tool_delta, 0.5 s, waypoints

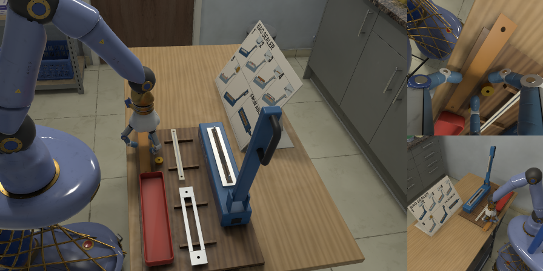R -132 789 787, 0 100 0, 98 0 18, 51, tips 0 -34 135, 29 17 134, -29 17 134. Base. Camera 818, 4 68 73, 100 -7 0

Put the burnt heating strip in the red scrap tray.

R499500486500500500501t500500500i500500500m500500500 B500500500
